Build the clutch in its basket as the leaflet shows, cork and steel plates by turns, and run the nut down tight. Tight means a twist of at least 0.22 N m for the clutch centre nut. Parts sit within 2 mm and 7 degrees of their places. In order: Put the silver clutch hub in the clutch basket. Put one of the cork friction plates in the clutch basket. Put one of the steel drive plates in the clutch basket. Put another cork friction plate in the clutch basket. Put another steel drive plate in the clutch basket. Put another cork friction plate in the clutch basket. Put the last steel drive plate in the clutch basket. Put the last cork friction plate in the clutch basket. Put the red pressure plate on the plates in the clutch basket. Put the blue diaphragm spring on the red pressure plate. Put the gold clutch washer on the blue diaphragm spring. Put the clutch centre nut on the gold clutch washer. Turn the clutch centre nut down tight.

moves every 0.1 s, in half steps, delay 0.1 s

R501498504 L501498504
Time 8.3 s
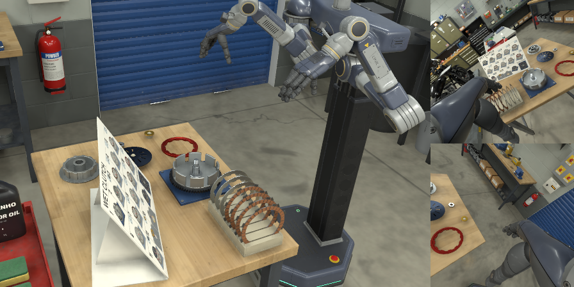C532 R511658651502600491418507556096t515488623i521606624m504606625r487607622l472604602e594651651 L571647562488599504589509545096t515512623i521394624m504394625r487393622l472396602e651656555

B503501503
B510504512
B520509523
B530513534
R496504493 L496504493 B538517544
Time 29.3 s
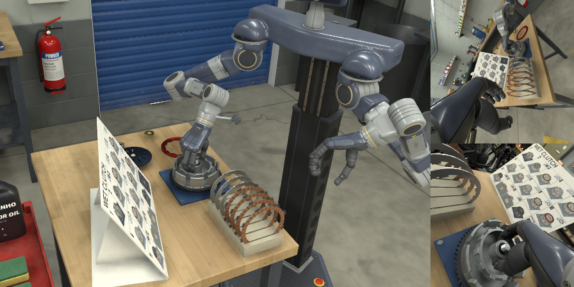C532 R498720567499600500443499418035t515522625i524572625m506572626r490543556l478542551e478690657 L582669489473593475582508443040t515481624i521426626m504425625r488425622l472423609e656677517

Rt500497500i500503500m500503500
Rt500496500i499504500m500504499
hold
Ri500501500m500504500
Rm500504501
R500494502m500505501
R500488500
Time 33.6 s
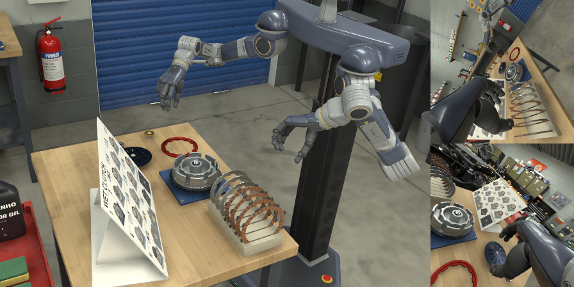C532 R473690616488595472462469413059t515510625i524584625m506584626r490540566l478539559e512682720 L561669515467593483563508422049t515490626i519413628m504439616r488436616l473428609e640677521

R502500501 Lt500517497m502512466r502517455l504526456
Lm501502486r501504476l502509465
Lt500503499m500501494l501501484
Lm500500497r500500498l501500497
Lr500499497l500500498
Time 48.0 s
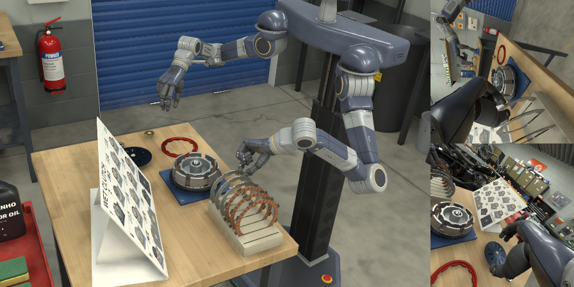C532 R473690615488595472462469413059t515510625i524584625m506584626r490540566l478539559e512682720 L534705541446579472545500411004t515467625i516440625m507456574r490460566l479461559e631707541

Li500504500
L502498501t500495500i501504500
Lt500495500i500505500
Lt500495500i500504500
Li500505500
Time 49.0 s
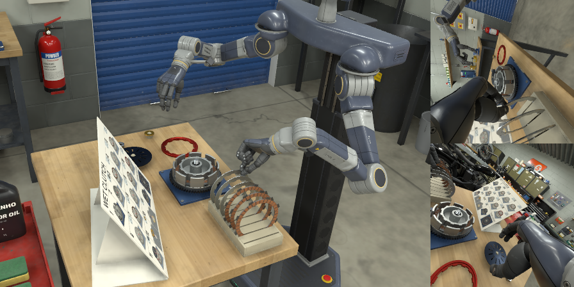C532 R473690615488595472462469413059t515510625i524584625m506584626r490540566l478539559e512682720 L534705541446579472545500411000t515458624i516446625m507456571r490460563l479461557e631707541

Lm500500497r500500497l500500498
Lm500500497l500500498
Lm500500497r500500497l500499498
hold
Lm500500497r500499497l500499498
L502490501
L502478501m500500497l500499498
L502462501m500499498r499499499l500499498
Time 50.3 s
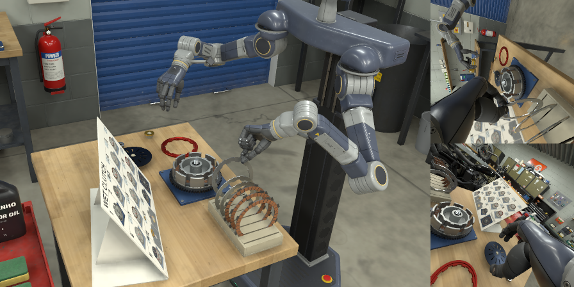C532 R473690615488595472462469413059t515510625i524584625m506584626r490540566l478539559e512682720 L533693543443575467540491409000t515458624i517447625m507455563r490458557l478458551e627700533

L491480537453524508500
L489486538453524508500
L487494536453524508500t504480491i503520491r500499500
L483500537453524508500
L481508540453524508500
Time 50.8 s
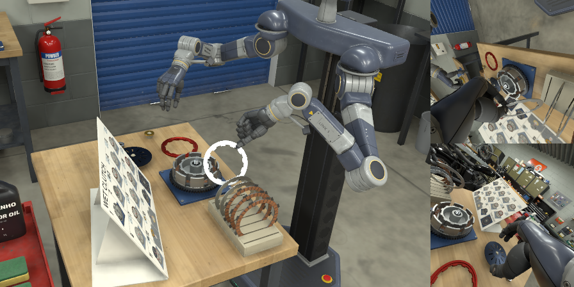C532 R473690615488595472462469413059t515510625i524584625m506584626r490540566l478539559e512682720 L529688552429552452523453415000t515458624i517447625m507455563r490458556l478458551e622692526

L479514540453522508500
L479518538453522508500
L477520539453524508500
L477522539453524508500
L478526537453524508500
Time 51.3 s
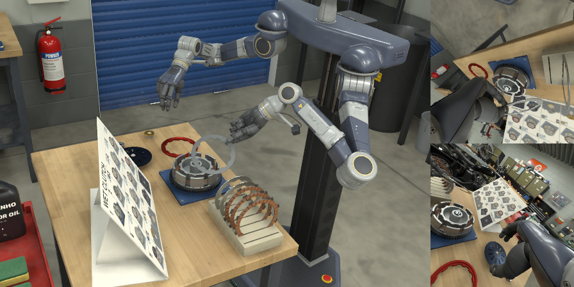C532 R473690616488595472462469413059t515510625i524584625m506584626r490540566l478539559e512682720 L522691562416524452511421440000t515458624i518447625m507455563r490457556l478458551e613688524

L478534535454522508500
L479544530456520507500
L480556528462518506500
L484562525466518505500
L490548517476514504500
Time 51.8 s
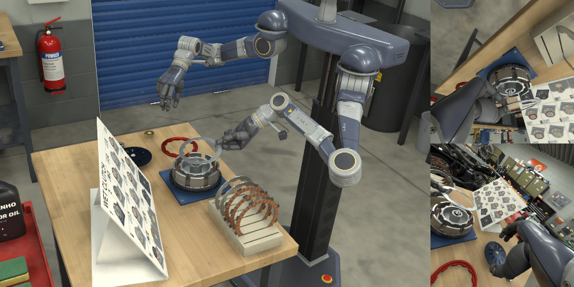C532 R473690616488595472462469413059t515510625i524584625m506584626r490540566l478539559e512682720 L515701572407501464508403476000t515458624i518447625m507455563r490457556l478458551e605687525

L496530509485508504500
L499514504t505480491
hold
hold
hold
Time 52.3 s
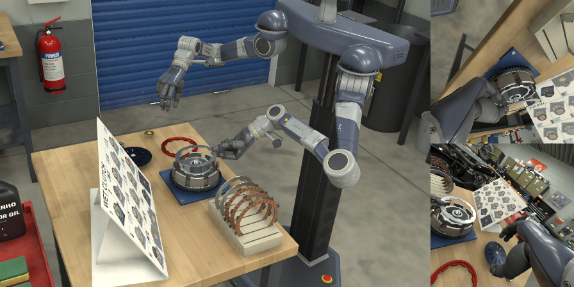C532 R473690616488595472462469413059t515510625i524584625m506584626r490540566l478539559e512682720 L513709575404495471509401488000t515458624i518447625m507455563r490457556l478458551e604688526

L502510501507492504500
L503522503514486507500
L503524503512490505500
L502516501505496503500
L502508500500498502500
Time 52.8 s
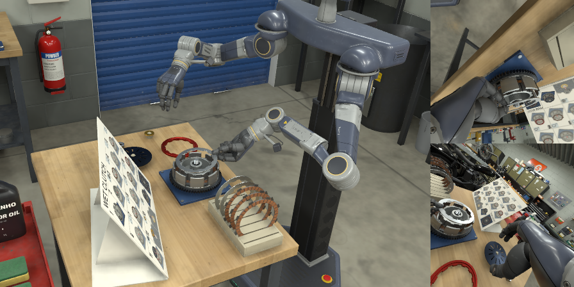C532 R473690616488595472462469413059t515510625i524584625m506584626r490540566l478539559e512682720 L513712575407494465513403482000t515458624i518447625m507455563r490457556l478458551e605693529

hold
hold
hold
L500508500500500498500
L500516500498500499500
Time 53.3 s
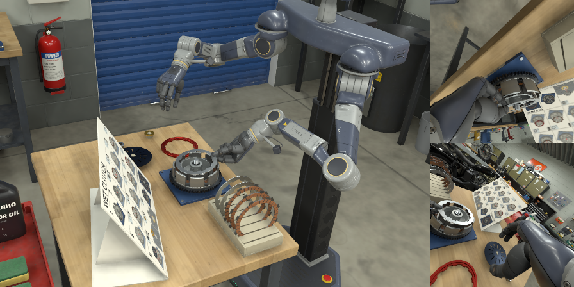C532 R473690616488595472462469413059t515510625i524584625m506584626r490540566l478539559e512682720 L513713575407494464514403482000t515458624i518447625m507455563r490457556l478458551e605694529

L502516501
L504514501499500502500
L504514499501500496500
L504514499507500486500t506479491
L501514498509498479500t506477491i502516492
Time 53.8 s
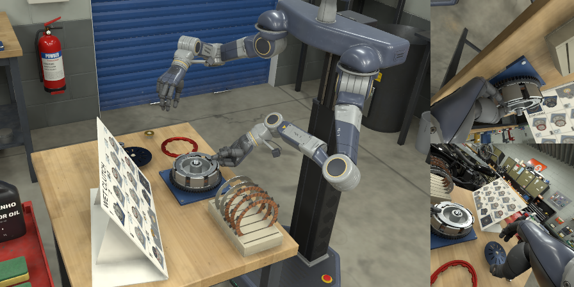C532 R473690616488595472463469413059t515510625i524584625m506584626r490540566l478539559e512682720 L513718575407495464512402483000t515460624i518449625m507455563r490457556l478458551e606694530

L500516498511498477500
L500508498509500485500
hold
hold
L501500498t504483493i501513494
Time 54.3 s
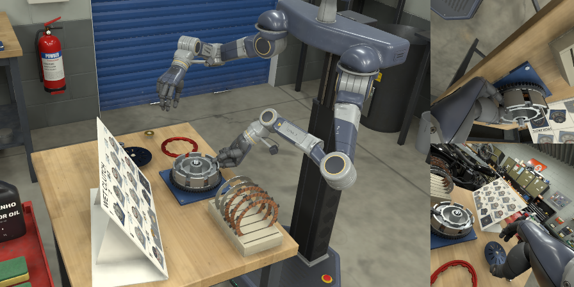C532 R473690616488595472463469413059t515510625i524584625m506584626r490540566l478539559e512682720 L513721575407510464499403476000t516459625i518448625m507455563r490457556l478458551e603693529

L504498499t501494498i500505498
L518498506t500501500i500499500
L535492514502500500500
L548464517510494498500t501501500i501499500
L552432509522486496500t501500500i501500500
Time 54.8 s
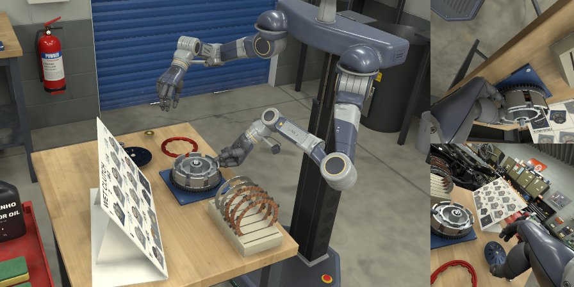C532 R473690615488595472462469413059t515510625i524584625m506584626r490540566l478539559e512682720 L516720576408511464498403475000t515460625i517447625m507455563r490457556l478458551e604693529

L553418489531478492500t500507500i499493500m500501504r500502503l500501503
L549414465539474490500m500502507r500503504
L546422439545470489500i498493501m500502508r500502507l501502506e542504495
L546434420546468488500m500500506
L546440412546468488500r500500504l500500503
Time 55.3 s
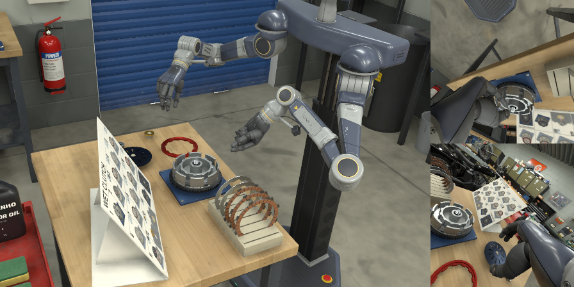C532 R473690616488595472462469413059t515510625i524584625m506584626r490540566l478539559e512682720 L530701570418531452499415447003t515467625i517440625m507457570r490460560l478460554e610694528

L543440409546468488500i499500500m500500502r500500502l500500502
L540446407546468488500m499500502r500500502l500500502
L538456406547468490500r500500502
L535470402547468490500e547482490
L532482399546468488500e550472485
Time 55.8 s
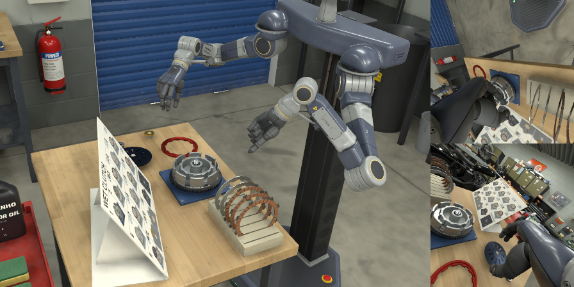C532 R473690616488595472463469413059t515510625i524584625m506584626r490540566l478539559e512682720 L541688545438561452511446417005t515468625i515439626m506457574r490460565l478460559e623692526

L531492397546468488500e537478491
L529500396546468488500e531478492
L527504396546468488500e528468487
L526506398545470489500e515470486
L516516417535476491500e500484492
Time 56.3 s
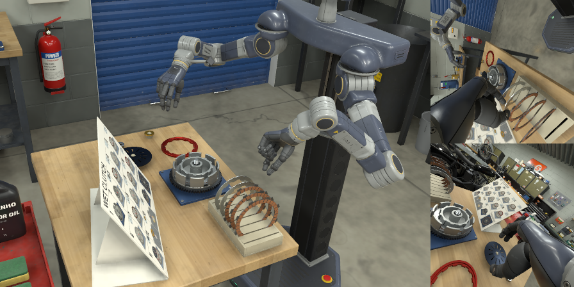C532 R473690615488595472463469413059t515510625i524584625m506584626r490540566l478539559e512682720 L550687518458586470534484407005t515468625i515439626m506457574r490460566l478460559e633685523

L506526443523484494500t500499500i500501500
L498528469510492498500
L496522491
L496512501
hold
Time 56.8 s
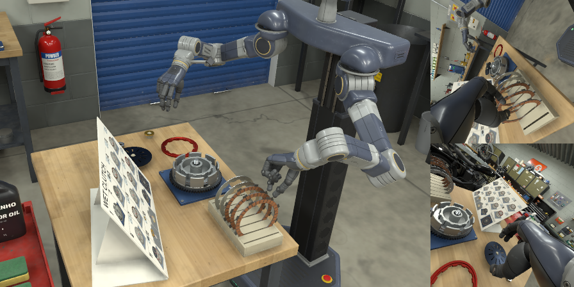C532 R473690615488595472463469413059t515510625i524584625m506584626r490540566l478539559e512682720 L552694504465592483545500411004t515467625i516440626m506457574r490460566l478460559e633684522

L500500502500500500500
hold
L500500502
L496510501
L491524498
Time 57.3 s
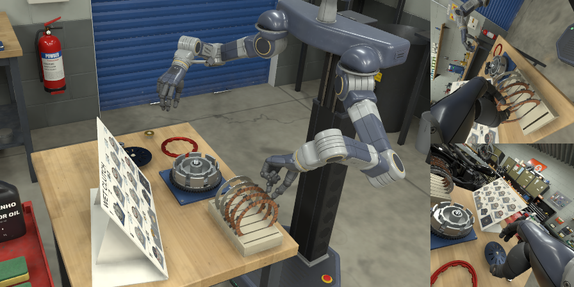C532 R473690615488595472463469413059t515510625i524584625m506584626r490540566l478539559e512682720 L551695504465592483545500411003t515467625i516440626m506457574r490460566l478460559e632684523

L489530497
L491528496
L496516499
hold
hold
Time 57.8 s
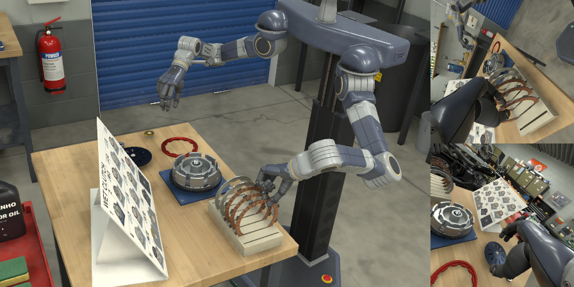C532 R473690615488595472463469413059t515510625i524584625m506584626r490540566l478539559e512682720 L549701503465592483545500411003t515467625i516440626m506457574r490460566l478460559e631687524

Lt500495500i501505500
Lt500494500i501506500
Lt500494500i501507500
Lt500494499i501506499
Li500505498
Lt501488495i502512495m501500498r500500498l500500499
